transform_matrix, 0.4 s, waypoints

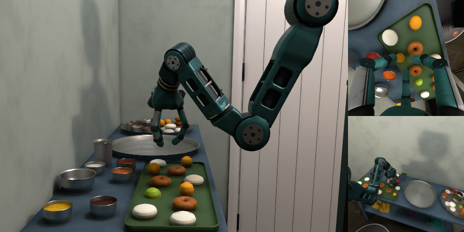R 443 -45 101, 1 -1 -100, -58 81 -1, 38, tips 0 -31 151, 22 13 151, -22 13 151. Base. Camera 343 953 323, 8 -99 -15, -100 -8 1
matrix: -0.814 -0.581 0.006 0.443 -0.581 0.814 -0.014 -0.045 0.003 -0.015 -1.000 0.101; gripper: 0.038; thumb: 0.000 -0.031 0.151; index: 0.022 0.013 0.151; middle: -0.022 0.013 0.151
base: 0.000 0.000 0.000

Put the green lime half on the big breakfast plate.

matrix: -0.460 -0.888 0.002 0.452 -0.888 0.460 0.003 0.118 -0.004 0.000 -1.000 0.069; gripper: 0.047; thumb: 0.000 -0.032 0.153; index: 0.028 0.016 0.153; middle: -0.028 0.016 0.153
